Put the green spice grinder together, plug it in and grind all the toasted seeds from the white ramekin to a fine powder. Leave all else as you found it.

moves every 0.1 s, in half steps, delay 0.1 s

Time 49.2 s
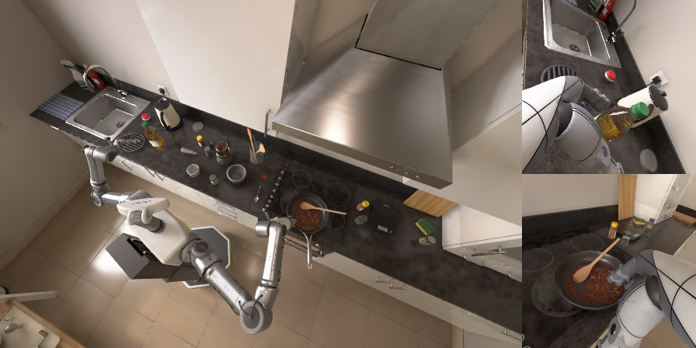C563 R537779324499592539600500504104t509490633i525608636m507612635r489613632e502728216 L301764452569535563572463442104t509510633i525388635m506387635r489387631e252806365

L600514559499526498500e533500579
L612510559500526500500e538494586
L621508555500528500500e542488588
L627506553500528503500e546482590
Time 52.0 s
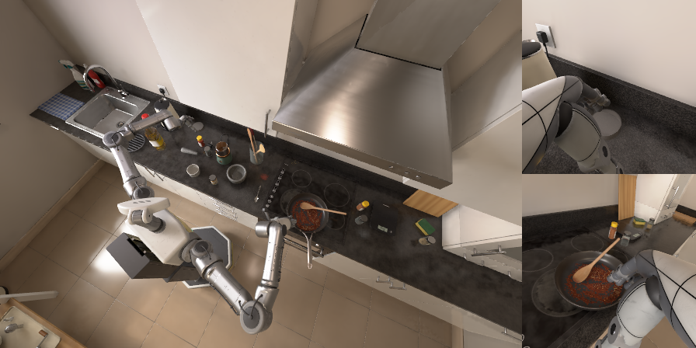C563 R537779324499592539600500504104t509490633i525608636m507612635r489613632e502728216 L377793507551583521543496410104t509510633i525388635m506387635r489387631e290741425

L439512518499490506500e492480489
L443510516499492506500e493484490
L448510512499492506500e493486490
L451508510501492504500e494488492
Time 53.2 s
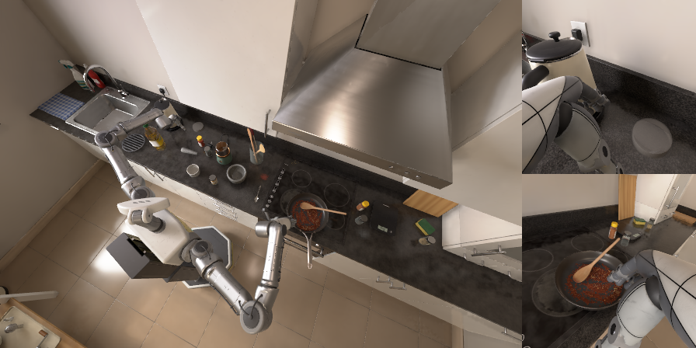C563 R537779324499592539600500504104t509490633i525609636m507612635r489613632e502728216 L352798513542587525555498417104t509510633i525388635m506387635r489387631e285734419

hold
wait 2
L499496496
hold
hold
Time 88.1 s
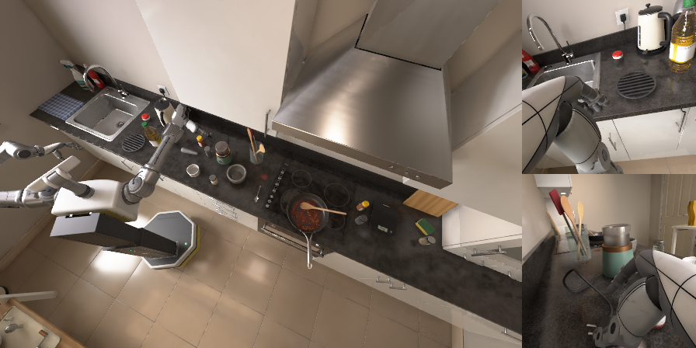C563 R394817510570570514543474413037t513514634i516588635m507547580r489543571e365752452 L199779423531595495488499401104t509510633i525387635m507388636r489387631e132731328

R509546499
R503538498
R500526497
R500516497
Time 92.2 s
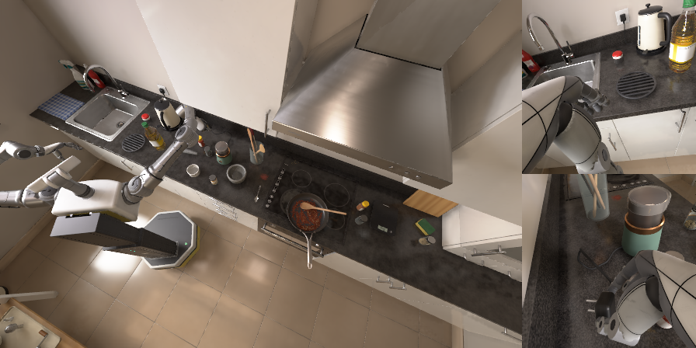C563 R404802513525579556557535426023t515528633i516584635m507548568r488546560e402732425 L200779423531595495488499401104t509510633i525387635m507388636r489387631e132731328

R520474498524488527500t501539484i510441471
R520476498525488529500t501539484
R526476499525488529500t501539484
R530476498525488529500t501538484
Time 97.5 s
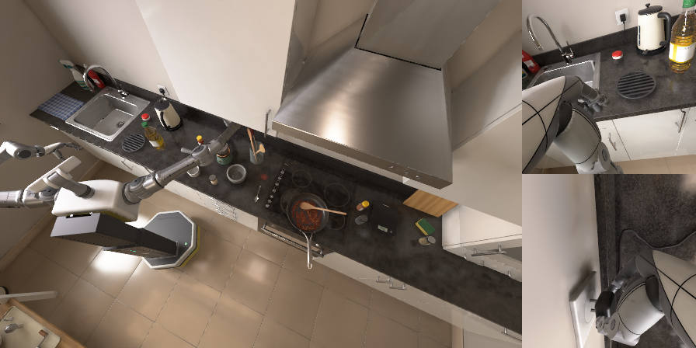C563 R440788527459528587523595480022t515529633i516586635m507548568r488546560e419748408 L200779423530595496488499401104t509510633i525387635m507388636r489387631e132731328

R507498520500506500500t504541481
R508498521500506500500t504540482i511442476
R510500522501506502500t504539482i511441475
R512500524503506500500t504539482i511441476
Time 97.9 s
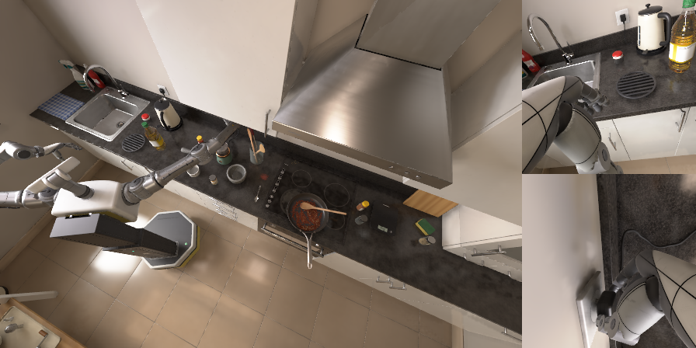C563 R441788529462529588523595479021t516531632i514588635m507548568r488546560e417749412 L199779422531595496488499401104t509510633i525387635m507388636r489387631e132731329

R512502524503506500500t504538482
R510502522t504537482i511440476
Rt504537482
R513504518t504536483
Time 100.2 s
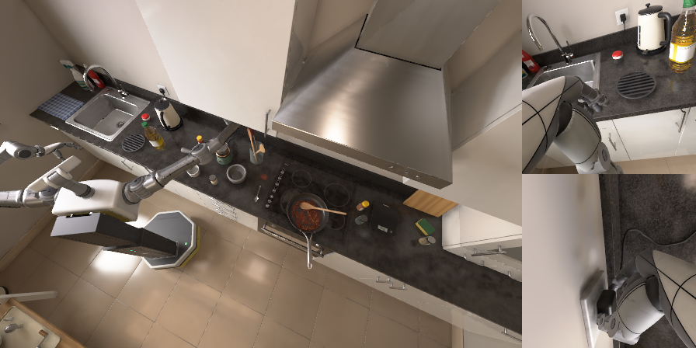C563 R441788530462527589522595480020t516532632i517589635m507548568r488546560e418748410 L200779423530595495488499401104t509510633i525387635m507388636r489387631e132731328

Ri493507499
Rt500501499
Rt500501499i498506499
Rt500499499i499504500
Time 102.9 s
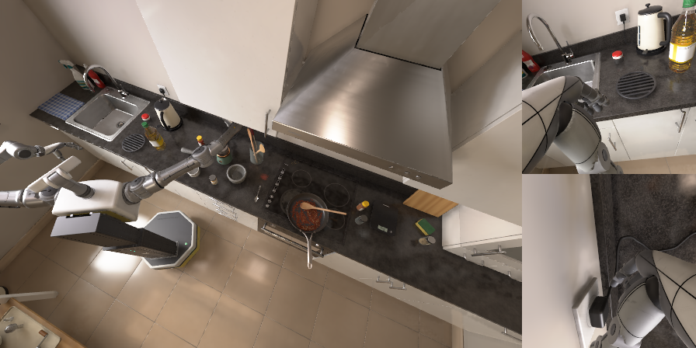C563 R444786524463526589522596481062t510498634i516605636m507547580r489543572e421746405 L200779423530595495488499401104t509510633i525387635m507388636r489387631e132731328

R480482433498500497500
R458484427495502493500
R441482422491502491500
R435482421491502491500
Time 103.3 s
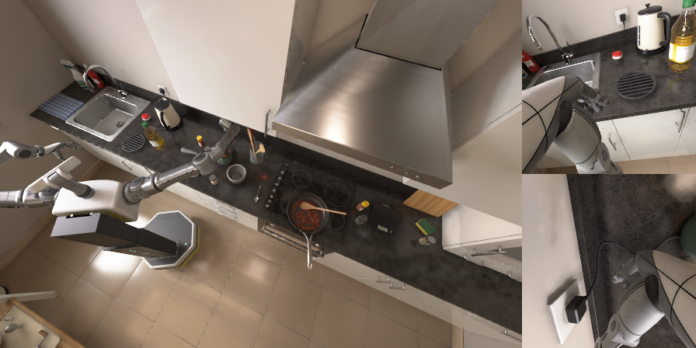C563 R438783508466530589525594478074t509490633i516612634m507547580r489543572e427738385 L200779423530595495488499401104t509510633i525387635m507388636r489387631e132731329

R442484431491502491500
R451488444493502493500
R465492461
R477496474496500498500
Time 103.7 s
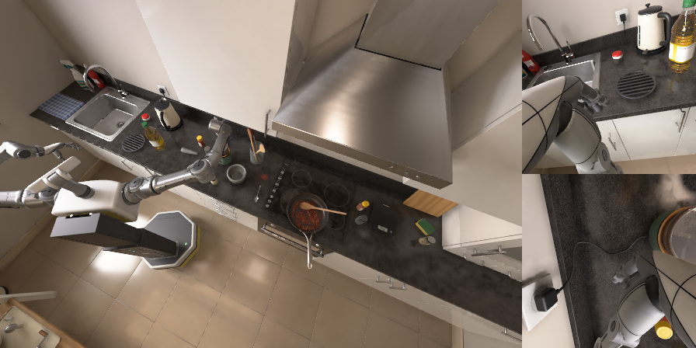C563 R428781496469535589529592474074t509490633i516612634m507547580r489543572e428734373 L200779423531595495488499401104t509510633i525387635m507388636r489387631e132731329

hold
R497498495497498500500
hold
hold
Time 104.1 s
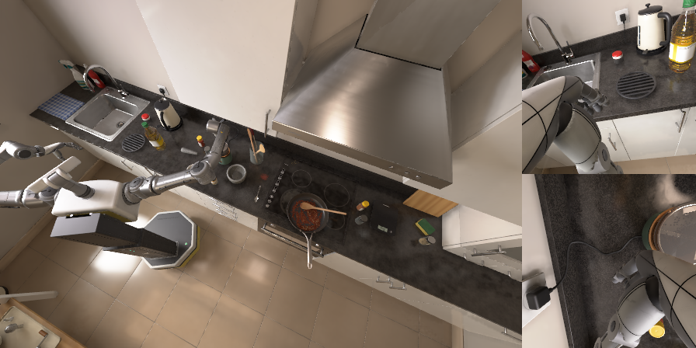C563 R427781495469536588530591473074t509490633i516612634m507547580r489543572e428734372 L200779423530595495488499401104t509510633i525387635m507388636r489387631e132731329

Ri500501500
Rt502514503i502508497m499501506r500500501
Rt507546505i505520491m498511533r500499517
Rt514581493i510537476m497556555r496528551
Rt518594471i510535475m498604533r493583551
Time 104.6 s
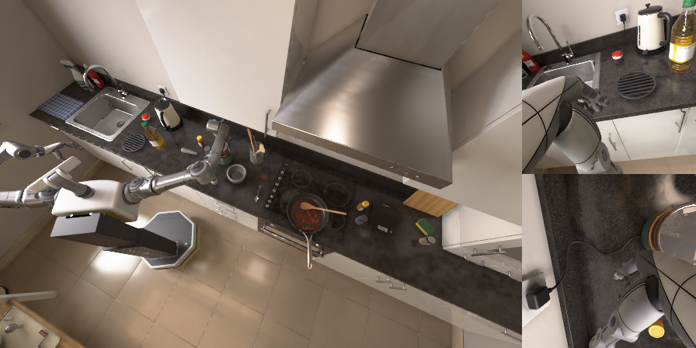C563 R427781495469536588530591473055t513516638i519624629m506550601r489541582e428734372 L200779423530595495488499401104t509510633i525387635m507388636r489387631e132731329

Rt515573464i508521482m500602500r493606519
Ri504509491r496582487
Rt502510492i501503496r499535481
Rt500498501i496490509m500500499r499510491
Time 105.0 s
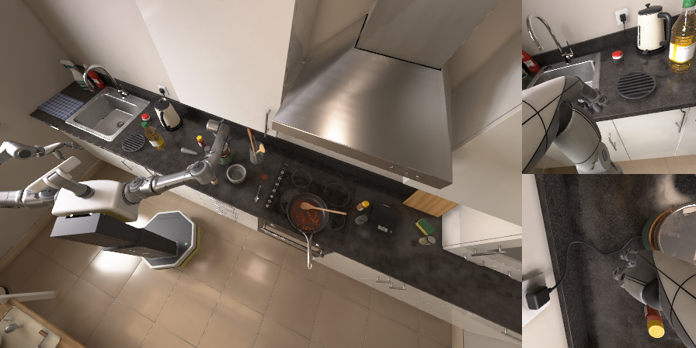C563 R427781495469537588530591473038t530602604i529653608m505659617r482647614e428734372 L200779423530595495488499401104t509510633i525387635m507388636r489387631e132731329

Rt498486501i490459527m499460519r500479513
Rt496470492i490423530m500407506r504428516
Rt494454483i495412516m502398468r507398481
Rt495460484i499441502m502431449r507420450
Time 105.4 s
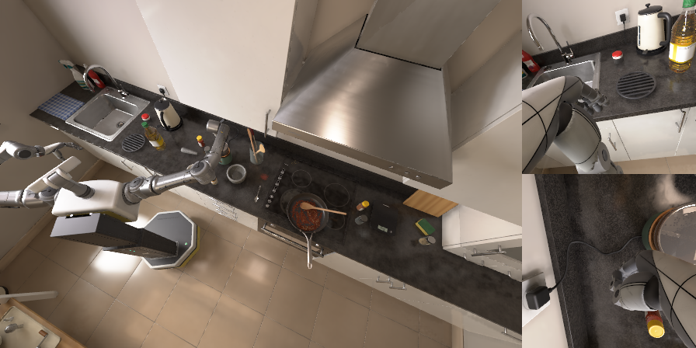C563 R427781495469536588530591473000t526582604i518600638m504591633r484603630e428734372 L200779423530595495488499401104t509510633i525387635m507388636r489387631e132731329

Rt498479485i501471497r504464446
Rt499492494i500492498m501496487
Rt500495497i499500500m500499494
Ri501494498
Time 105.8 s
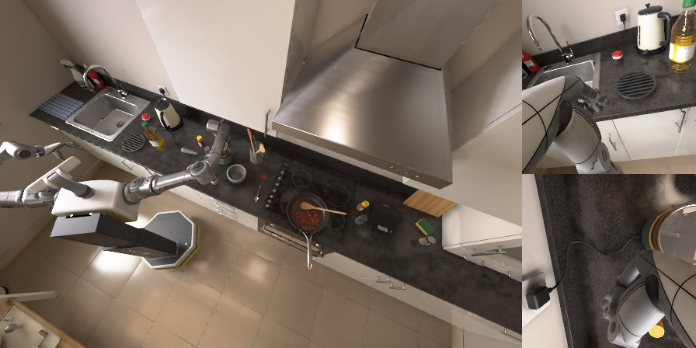C563 R427781495469536588530591473000t523550589i518557636m507547584r489543572e428734372 L200779423530595495488499401104t509510633i525387635m507388636r489387631e132731329

R499496491499500498500
R497496482497498492500
R498494465492496486500
R497494451491492480500i500499500
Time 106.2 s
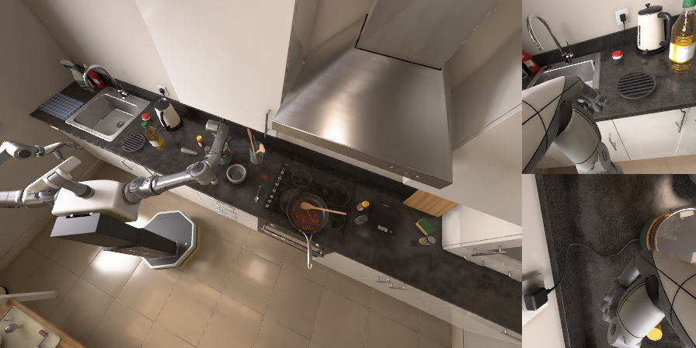C563 R427781492470540586535589471000t522547587i519552634m506547581r489543572e428733370 L200779423530595495488499401104t509510633i525387635m507388636r489387631e132731329

R497494436487490475500i500499500
R497494429485488471500i499500500
R496492425485488469500e500498454
R496494425484488467500i500501500
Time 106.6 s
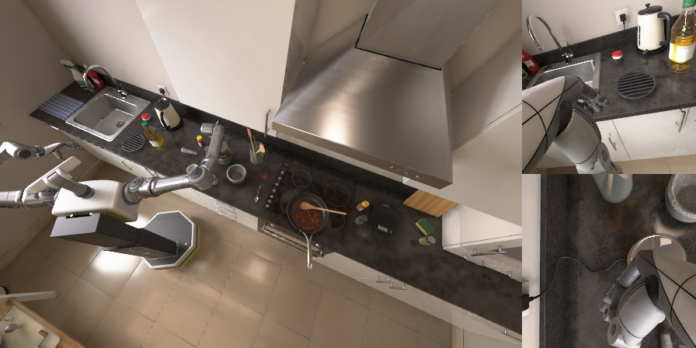C563 R427781480472551581551580467000t522547587i519551634m506547581r489543572e428732363 L200779423530595495488499401104t509510633i525387635m507388636r489387631e132731329

R496494425483488468500
R496494425483488468500
R496496425483488468500i500502501
R495498426483488468500
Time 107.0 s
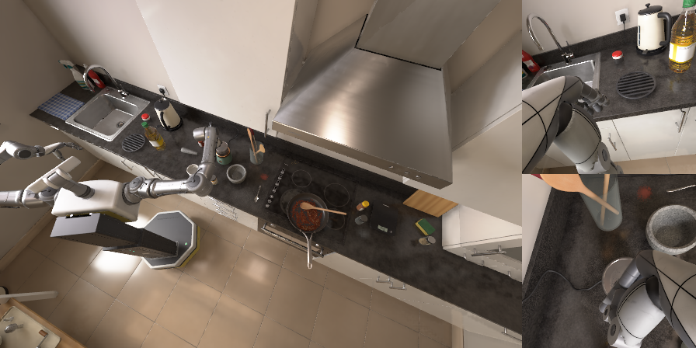C563 R427781462480567572572559465000t522547587i519549634m506547581r489543572e427730350 L200779423530595495488499401104t509510633i525387635m507388636r489387631e132731329

R492502430481490469500
R493506434480492468500
R492512440480496468500e496496483
R491516445480500468500e498498494
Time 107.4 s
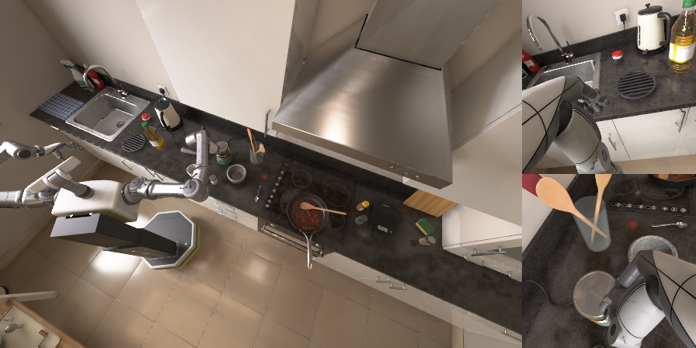C563 R427782450491577563584540464000t522547587i519551634m506547581r489543572e425729344 L200779423530595495488499401104t509510633i525387635m507388636r489387631e132731329

R490522451480502468500
R491526455480504468500
R491532462481504472500
R493538469484504477500
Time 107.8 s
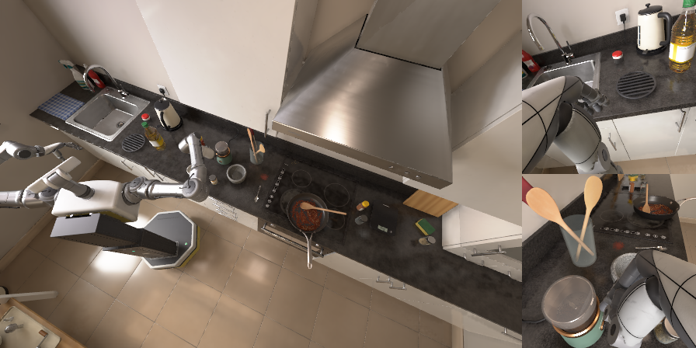C563 R426788439512585551590512459000t522547587i519551634m506547581r489543572e425727345 L200779423530595495488499401104t509510633i525387635m507388636r489387631e132731329

R496548476487502482500
R497556485491502487500
R500562493494502492500
R500568497
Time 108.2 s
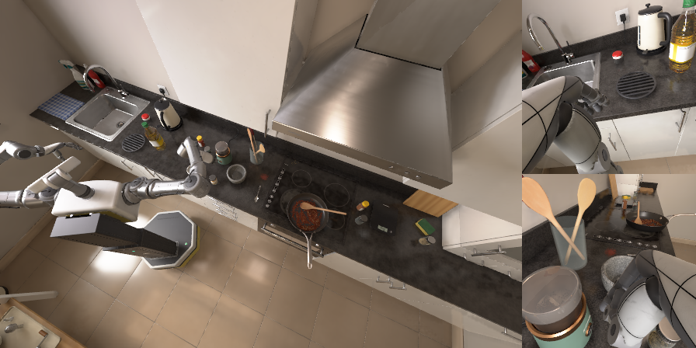C563 R426797436521586546590501457000t522547587i519551634m506547581r489543572e426727350 L200779423530595495488499401104t509510633i525387635m507388636r489387631e132731329

R501570502
R501570502
R501562502
R501552502
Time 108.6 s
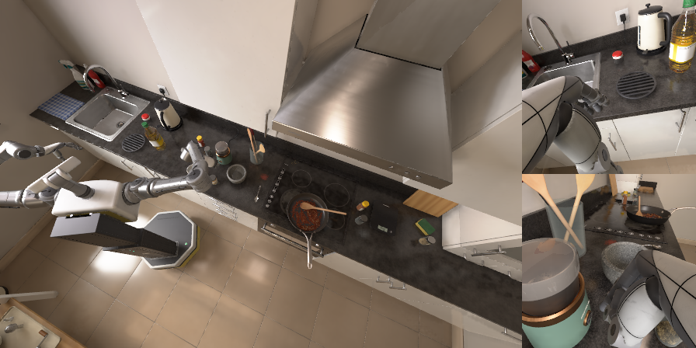C563 R426812436522586545590500457000t522547587i519551634m506547581r489543572e427729358 L200779423530595495488499401104t509510633i525387635m507388636r489387631e132731329

R500536500
R500522500
hold
hold
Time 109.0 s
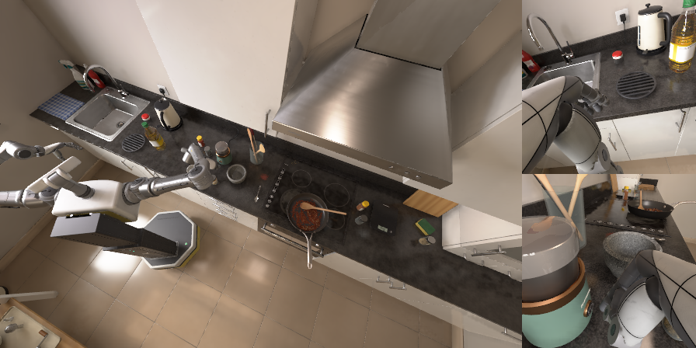C563 R426819437522586545590500457000t522547587i519551634m506547581r489543572e428731364 L200779423530595495488499401104t509510633i525387635m507388636r489387631e132731329

R499498498
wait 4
R502500499
hold
hold
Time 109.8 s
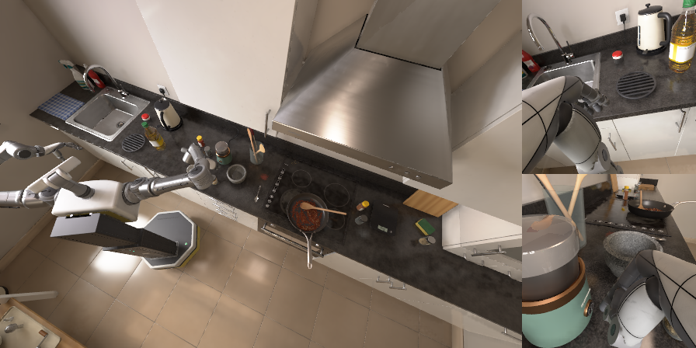C563 R427819437522586545590500457000t522547587i519551634m506547581r489543572e428731364 L200779423531595495488499401104t509510633i525387635m507388636r489387631e132731329

hold
R500504500
R501510502
R503516505
R505516507
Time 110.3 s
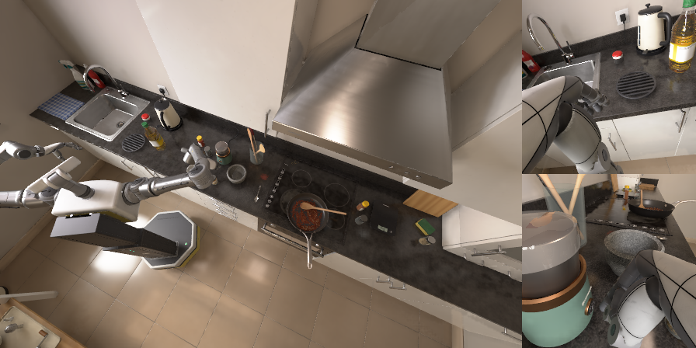C563 R427821438522586545590500457000t522547587i519551634m506547581r489543572e428731365 L200779423531595495488499401104t509510633i525387635m507388636r489387631e132731329

R504512509
R504504512
R504498509
R503496505
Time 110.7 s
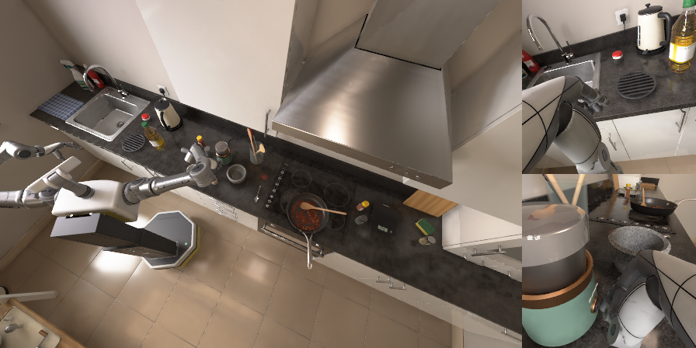C563 R428823440522587545590500457000t522547587i519551634m506547581r489543572e428733368 L200779423530595495488499401104t509510633i525387635m507388636r489387631e132731329

hold
Ri499501500
hold
hold
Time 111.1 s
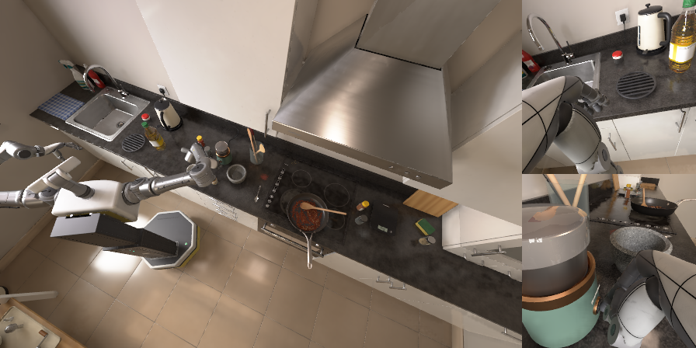C563 R428823441522586545590500457000t522547587i519551634m506547581r489543572e428733368 L200779423531595495488499401104t509510633i525387635m507388636r489387631e132731329

Ri499502501
hold
Ri499503501
hold
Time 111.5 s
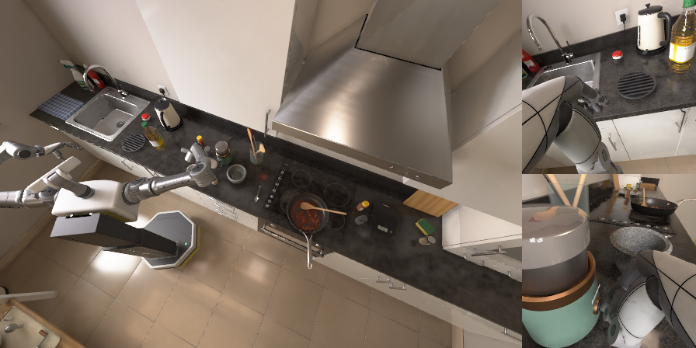C563 R428823441522586545590500457000t522547587i519552634m506547581r489543572e428733368 L200779423531595495488499401104t509510633i525387635m507388636r489387631e132731329

hold
hold
hold
hold
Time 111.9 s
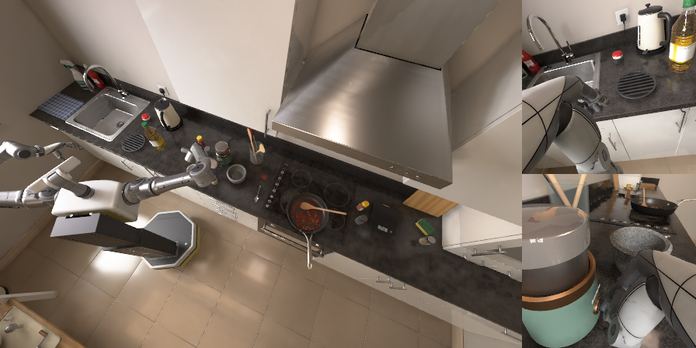C563 R428823441522586545590500457000t522547587i518553635m506547581r489543572e428733368 L200779423531595495488499401104t509510633i525387635m507388636r489387631e132731329

Ri499500500
Ri500499500
hold
hold
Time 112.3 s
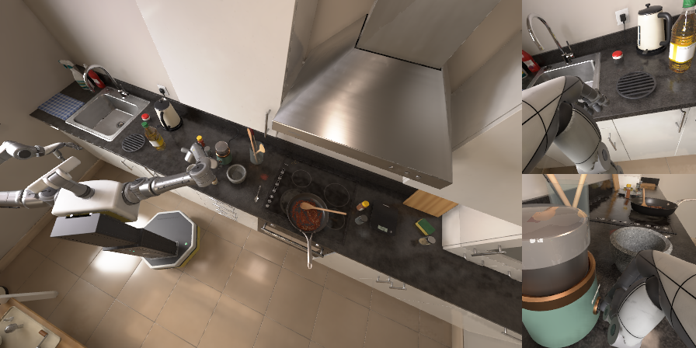C563 R428823441522586545590500457000t522547587i518552635m506547581r489543572e428733368 L200779423531595495488499401104t509510633i525387635m507388636r489387631e132731329

hold
hold
hold
Ri500499500
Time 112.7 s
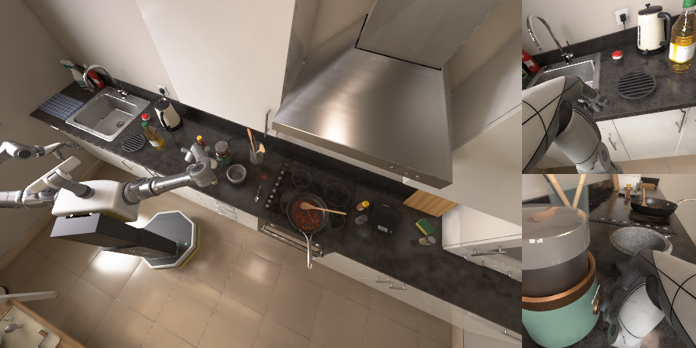C563 R428823441522586545590500457000t522547587i519552635m506547581r489543572e428733368 L200779423531595495488499401104t509510633i525387635m507388636r489387631e132731329

hold
hold
hold
Ri500501500
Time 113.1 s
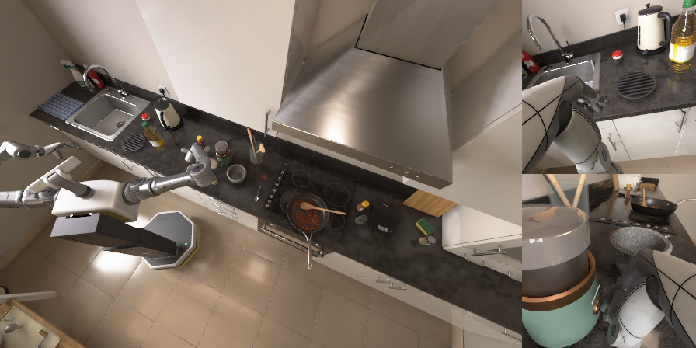C563 R428823441522586545590500457000t522547587i519551634m506547581r489543572e428733368 L200779423530595495488499401104t509510633i525387635m507388636r489387631e132731329

hold
hold
hold
hold
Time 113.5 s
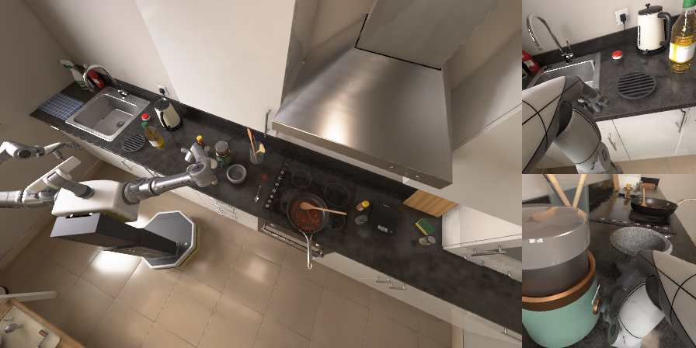C563 R428823441522586545590500457000t522547587i519550634m506547581r489543572e428733368 L200779423530595495488499401104t509510633i525387635m507388636r489387631e132731329

Ri499503501
hold
Ri499504501
hold
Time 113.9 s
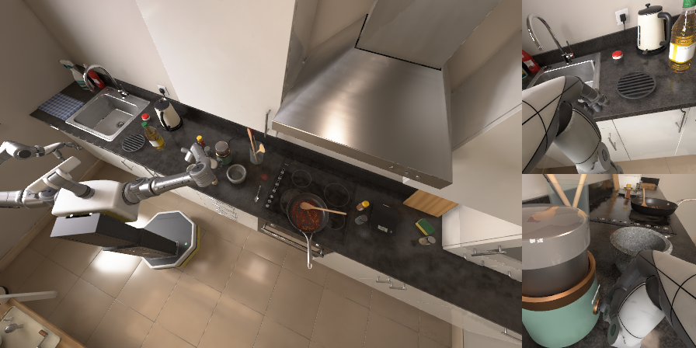C563 R428823441522586545590500457000t522547587i519550634m506547581r489543572e428733368 L200779423531595495488499401104t509510633i525387635m507388636r489387631e132731329

Ri499504501
hold
Ri499505502
hold
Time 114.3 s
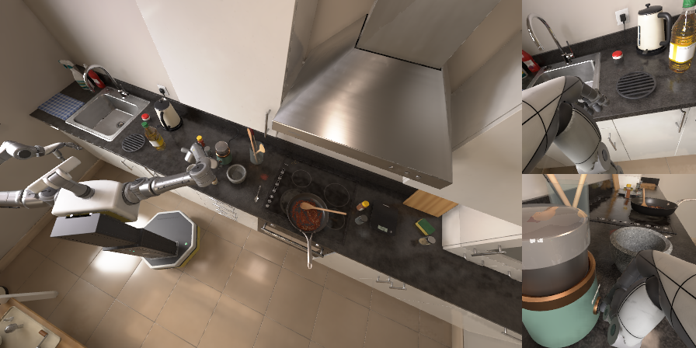C563 R428823441522586545590500457000t522547587i519551634m506547581r489543572e428733368 L200779423531595495488499401104t509510633i525387635m507388636r489387631e132731329

hold
hold
hold
hold
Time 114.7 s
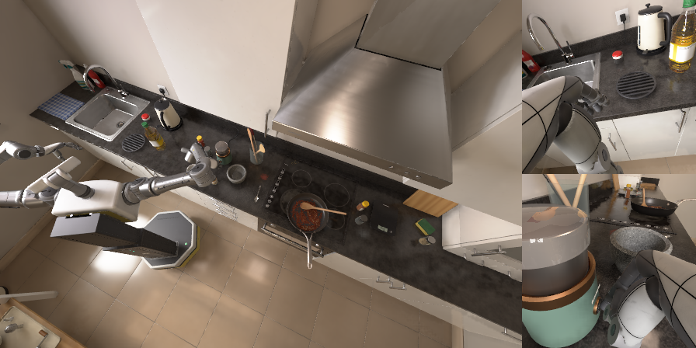C563 R428823441522586545590500457000t522547587i518554635m506547581r489543572e428733368 L200779423531595495488499401104t509510633i525387635m507388636r489387631e132731329

hold
hold
hold
Ri499500500
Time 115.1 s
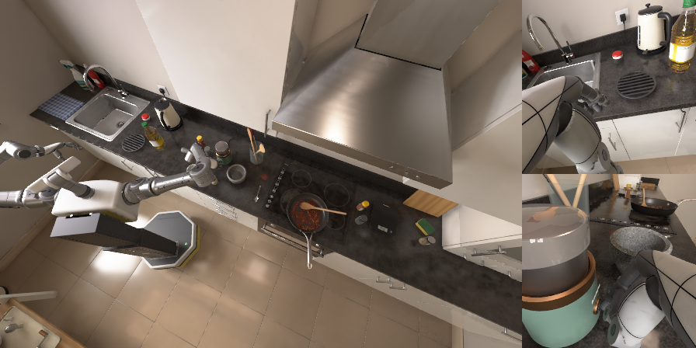C563 R428823441522586545590500457000t522547587i518554635m506547581r489543572e428733368 L200779423531595495488499401104t509510633i525387635m507388636r489387631e132731329

Ri500499500
hold
Ri500498499
hold
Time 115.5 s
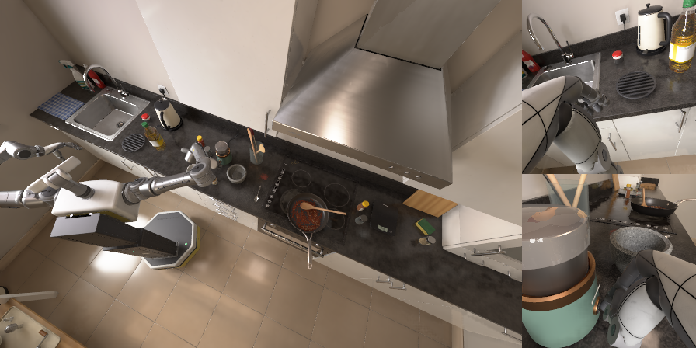C563 R428823441522586545590500457000t522547587i518553635m506547581r489543572e428733368 L200779423531595495488499401104t509510633i525387635m507388636r489387631e132731329

Ri500498499
hold
Ri500497499
hold
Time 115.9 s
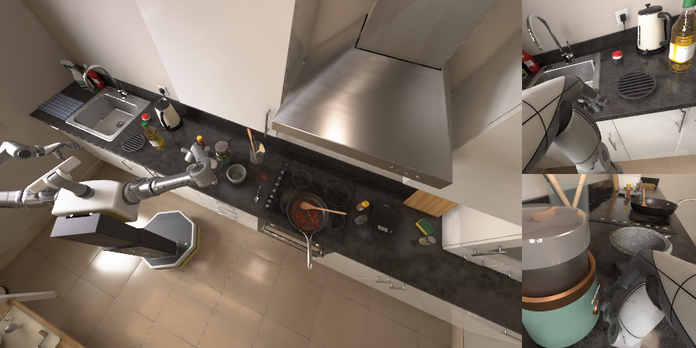C563 R428823441522586545590500457000t522547587i518552634m506547581r489543572e428733368 L200779423531595495488499401104t509510633i525387635m507388636r489387631e132731329

hold
hold
hold
hold
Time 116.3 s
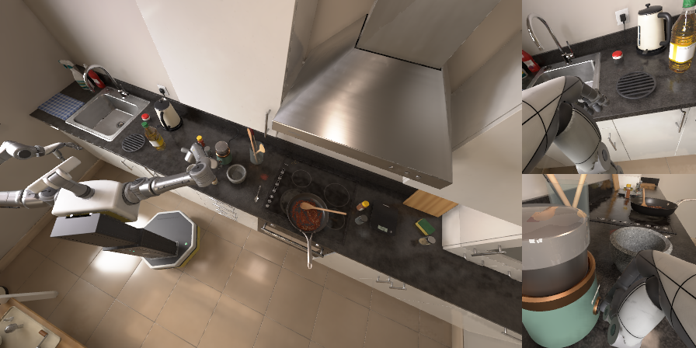C563 R428823441522586545590500457000t522547587i519551634m506547581r489543572e428733368 L200779423531595495488499401104t509510633i525387635m507388636r489387631e132731329

hold
hold
hold
hold
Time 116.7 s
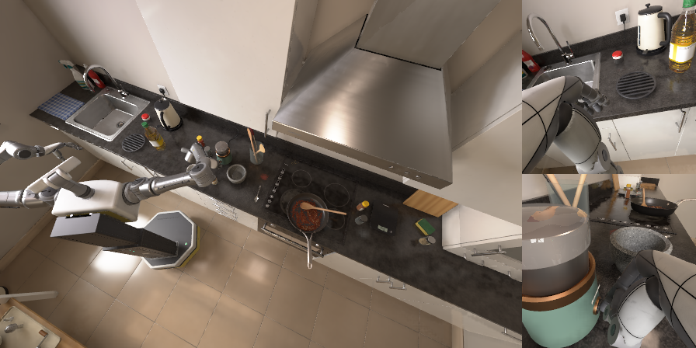C563 R428823441522586545590500457000t522547587i519551634m506547581r489543572e428733368 L200779423531595495488499401104t509510633i525387635m507388636r489387631e132731329

hold
hold
Ri500498499
hold
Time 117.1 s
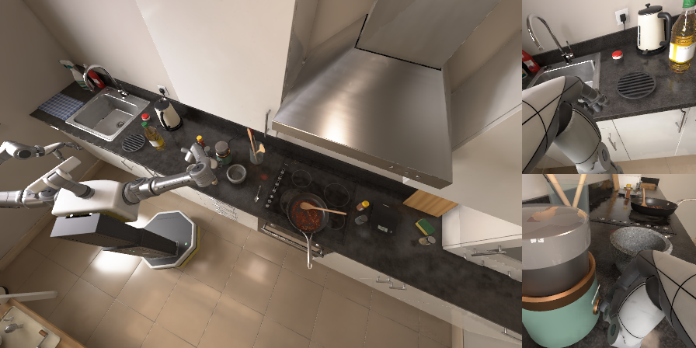C563 R428823441522586545590500457000t522547587i519551634m506547581r489543572e428733368 L200779423531595495488499401104t509510633i525387635m507388636r489387631e132731329

Ri500497499
hold
Ri500497499
Ri501496498
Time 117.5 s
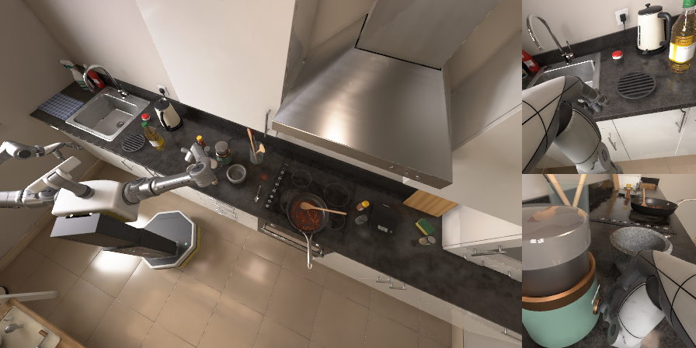C563 R428823441522586545590500457000t522547587i519549633m506547581r489543572e428733368 L200779423531595495488499401104t509510633i525387635m507388636r489387631e132731329

hold
Ri500497499
hold
Ri500498499
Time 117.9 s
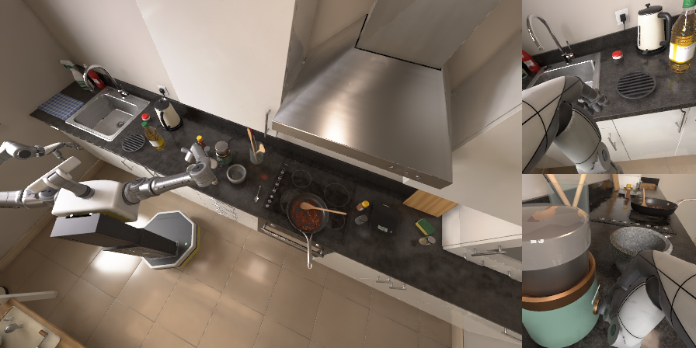C563 R428823441522586545590500457000t522547587i520546632m506547581r489543572e428733368 L200779423531595495488499401104t509510633i525387635m507388636r489387631e132731329

Ri500500499
hold
Ri500501500
Ri500500501
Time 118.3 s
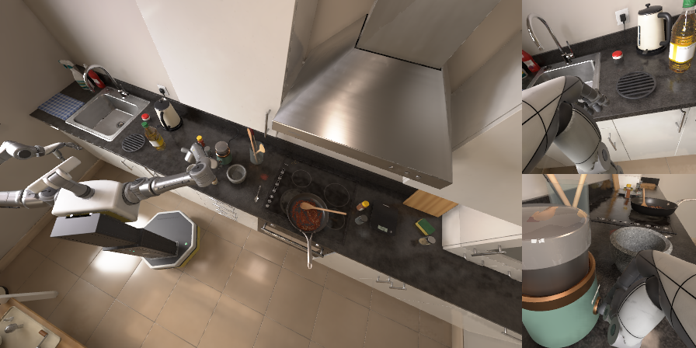C563 R428823441522586545590500457000t522547587i520545631m506547581r489543572e428733368 L200779423531595495488499401104t509510633i525387635m507388636r489387631e132731329

hold
Ri500498500
Ri500499499
Ri500499499
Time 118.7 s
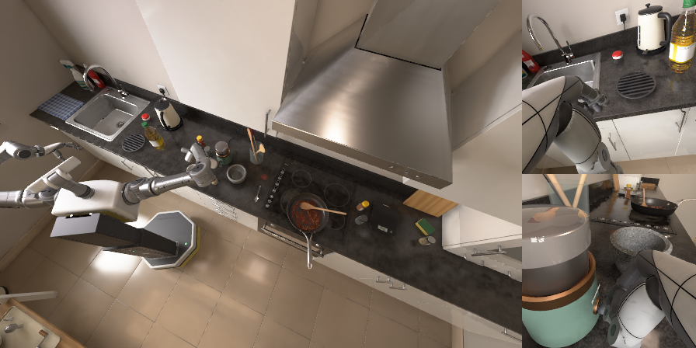C563 R428823441522586545590500457000t522547587i520545632m506547581r489543572e428733368 L200779423531595495488499401104t509510633i525387635m507388636r489387631e132731329

Ri500501500
Ri499503501
hold
hold
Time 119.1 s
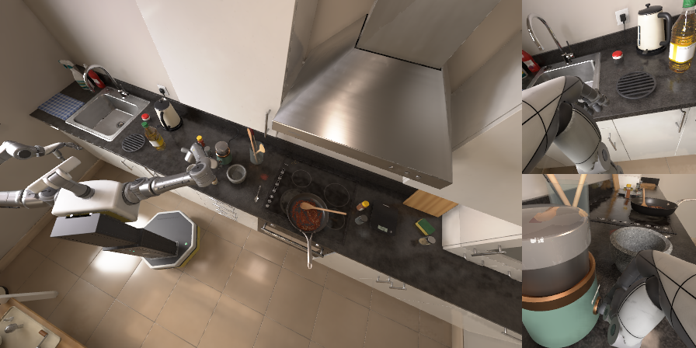C563 R428823441522586545590500457000t522547587i520547632m506547581r489543572e428733368 L200779423531595495488499401104t509510633i525387635m507388636r489387631e132731329

hold
Ri499500500
Ri500499500
hold
